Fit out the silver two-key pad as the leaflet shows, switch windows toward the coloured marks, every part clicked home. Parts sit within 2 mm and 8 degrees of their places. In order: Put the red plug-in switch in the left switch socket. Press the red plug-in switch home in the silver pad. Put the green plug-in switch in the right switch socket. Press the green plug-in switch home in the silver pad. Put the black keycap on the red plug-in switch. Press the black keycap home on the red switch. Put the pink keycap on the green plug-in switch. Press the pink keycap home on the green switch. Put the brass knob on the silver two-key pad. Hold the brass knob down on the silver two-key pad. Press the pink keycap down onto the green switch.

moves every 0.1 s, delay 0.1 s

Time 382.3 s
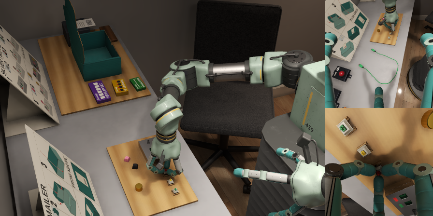C539 R502756486500600500430500572013t500485633i512507633m488507633e519709553 L555677405440556557555476580142t500582647i571459647m429459647e621703351

R497488508500539500500e499490504
R496489509500544500500
R496491509500547500500e500494504
R496492510500549500500e501498505
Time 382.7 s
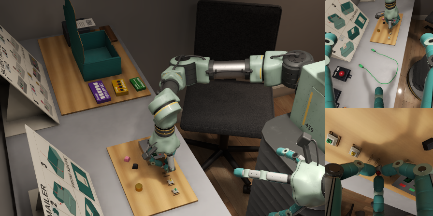C539 R501752488500600500474500596013t500485633i512507633m488507633e519706555 L555677405440556557555476580142t500582647i571459647m429459647e621703351

R496494510500549500500e501496507
R496494510500549500500e501499505
R496495509500549501500e501498506
R496495509500549500500e501500504
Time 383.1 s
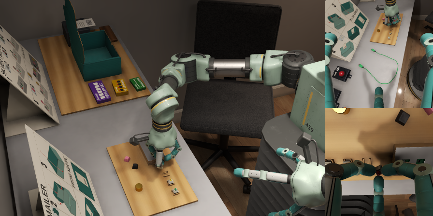C539 R499751492500600500533500595013t500485633i512507633m488507633e519705558 L555677405440556557555476580142t500582647i571459647m429459647e621703351

R496496510500549500500e501496506
R495496510500549500500
R496497510501549500500e501498505
R496497509500549500500e501500504
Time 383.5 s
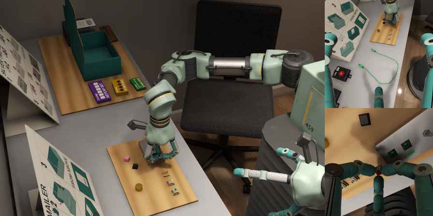C539 R497750495500600500580500560013t500485633i512507633m488507633e520704560 L555677405440556557555476580142t500582647i571459647m429459647e621703351

R496498509500549500500e501498505
R496497509500549500500e501499504
R496498510500549500500e501501503
R496498510500549500500e501501503
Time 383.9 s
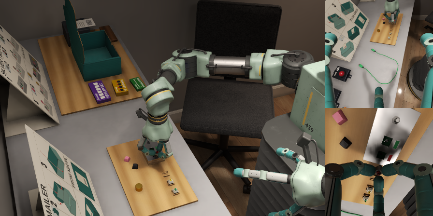C539 R496749498500600500600500504013t500485633i512507633m488507633e520704562 L555677405440556557555476580142t500582647i571459647m429459647e621703351

R496500509500548500500e501502503
R496499509500545500500e501501503
R497500508500539500500e501501503
R498500506500530500500e501504501
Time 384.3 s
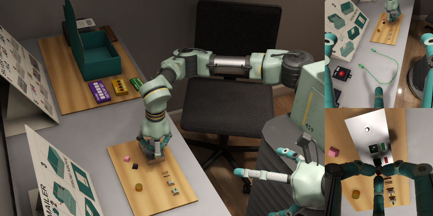C539 R494749501500600500587500451013t500485633i512507633m488507633e521704564 L555677405440556557555476580142t500582647i571459647m429459647e621703351

R500503504500518500500e500503499
R500503501e500505498
R501504501
hold
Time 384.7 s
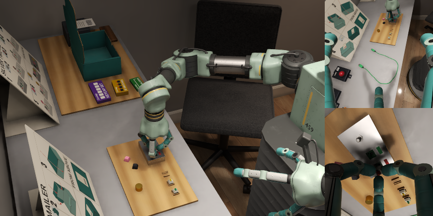C539 R494751502500600500578500438013t500485633i512507633m488507633e522706565 L555677405440556557555476580142t500582647i571459647m429459647e621703351

hold
hold
R501502499502500503500
R500505499504500504500
R500507498504500504500e498496495
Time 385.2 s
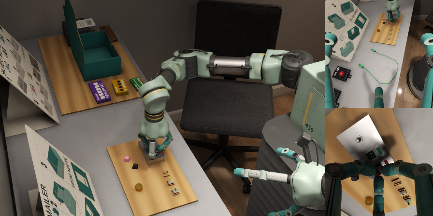C539 R494752502499600501578501438013t500485633i512507633m488507633e521706564 L555677406440556557555476580142t500582647i571459647m429459647e621703351

R500506500e499496498
R501504500
hold
R501501501
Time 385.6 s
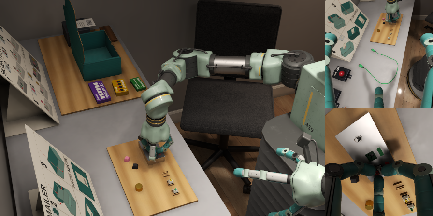C539 R493754501496600504578505438011t500485632i512506633m489506632e521705564 L555677405440556557555476580142t500582647i571459647m429459647e621703351

hold
hold
R501499501
R501497501499499500500
R501497501499495501500t500502499m502500500
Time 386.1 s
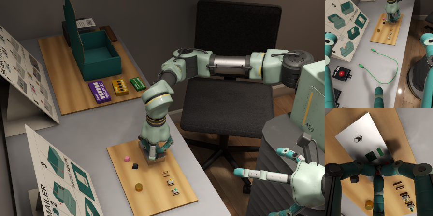C539 R493753501496600504578505438011t500485633i512507632m489506632e521705564 L555677405440556557555476580142t500582647i571459647m429459647e621703351

R501497501498490501500
R501500501498491501500t500502499
R501502501m502499499
R501503501i499499500
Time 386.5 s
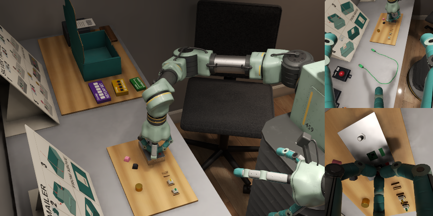C539 R493753501495600501584505445007t500487631i509505630m491506631e522705566 L555677405440556557555476580142t500582647i571459647m429459647e621703351

hold
hold
R500499501
R500497501
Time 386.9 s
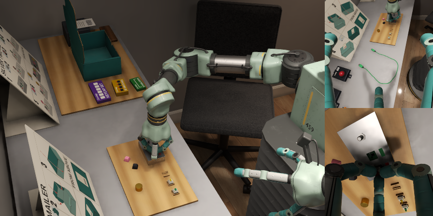C539 R493753501495600501584505446007t500487631i509505631m491506631e522705566 L555677405440556557555476580142t500582647i571459647m429459647e621703351

hold
R501498501499500500500
R501501501t500501500m501499500
R501504501
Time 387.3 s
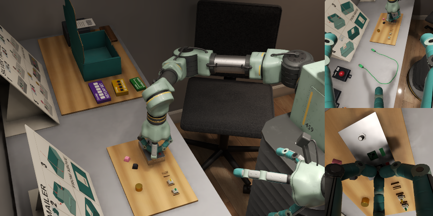C539 R493753501495600500584504446006t500487631i509505631m492505631e522705566 L555677405440556557555476580142t500582647i571459647m429459647e621703351

R501505500
hold
R500504501
hold
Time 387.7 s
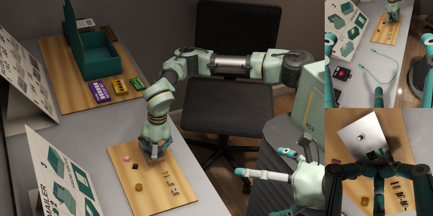C539 R494753501495600500584504445005t500488631i509505630m492505631e522705566 L555677405440556557555476580142t500582647i571459647m429459647e621703351

hold
R500500501
R500497501
hold
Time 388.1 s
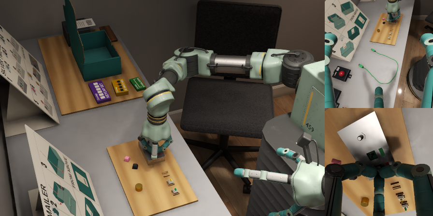C539 R493753501495600500584504445005t500488631i509505631m492505631e522705566 L555677405440556557555476580142t500582647i571459647m429459647e621703351

R500498501499499500500
R501501501i498499500
R501504501
R501504501500500500500
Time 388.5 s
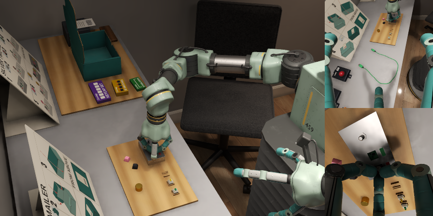C539 R493753501495600499584504446005t500488632i509505631m491505631e522705566 L555677405440556557555476580142t500582647i571459647m429459647e621703351

Rm502500499
hold
hold
R500500501
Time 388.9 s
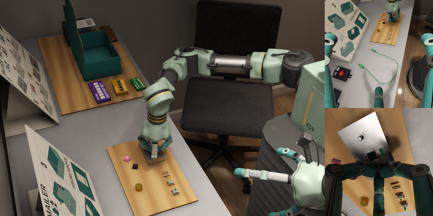C539 R493753501495600499584504446005t500488631i509505631m492505631e522705566 L555677405440556557555476580142t500582647i571459647m429459647e621703351

R500497501
R500497500
R500498500499499500500
R500501500
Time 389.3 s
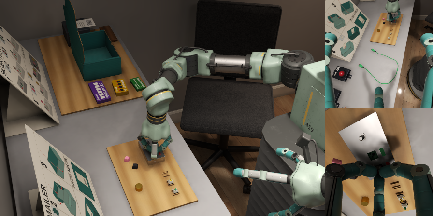C539 R493753501495600499584504446005t500488632i509505632m492505631e522705566 L554677405440556557555476580142t500582647i571459647m429459647e621703351

R500504500
Rm500499500
hold
R500503501
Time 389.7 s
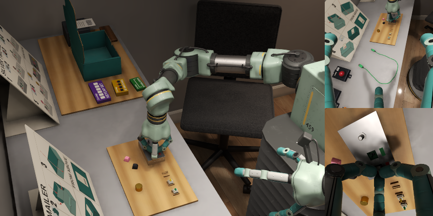C539 R493753501495600499585504447005t500488632i508505631m492505631e522705566 L555677406440556557555477580142t500582647i571459647m429459647e621703351

hold
hold
Ri499500500
R500502500
R500500500t500499500i501500500m499500500
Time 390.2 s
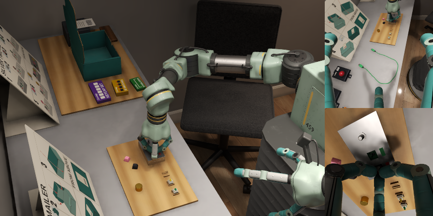C539 R493753501495600499585504447005t500488631i509505631m492505631e522705566 L555677405440556557555476580142t500582647i571459647m429459647e621703351

R500499501t500497500i502501500m498501500
R500497501500500499500t500496500i503502500m497502500
R501494501501500498500t500496500i504502501m496503500
R502492501501500497500i504502501m496503500
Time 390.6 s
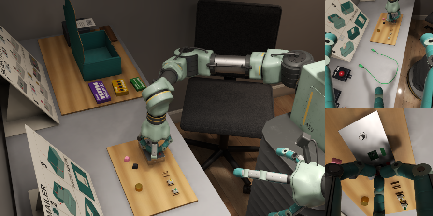C539 R493753501496600499585503447011t500484631i511506630m490506631e522705566 L554677405440556557555476580142t500582647i571459647m429459647e621703351

R502491502501500497500t500499501i503502501m496502501
R502493502500500497500t500499501i503502501m497501501
R501495502500500498500
R501497501i501501501
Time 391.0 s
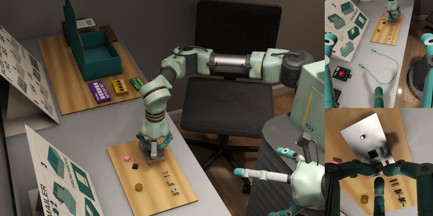C539 R493751502499600500585500447018t500482632i515508632m486509632e521703566 L555677405440556557555476580142t500582647i571459647m429459647e621703351

Rm499500501
hold
hold
R500501499
R499503498
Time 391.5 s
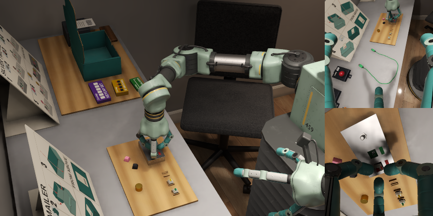C539 R493750502500600500585500447020t500482632i515509632m485509633e521703566 L555677405440556557555476580142t500582647i571459647m429459647e621703351

R499505498
R499505498
R500504499
R500503500
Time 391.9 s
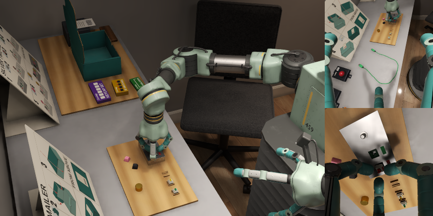C539 R493752501500600500585500447020t500482632i515509632m485509633e521704565 L555677405440556557555476580142t500582647i571459647m429459647e621703351

hold
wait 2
R500499500
R500500500
hold
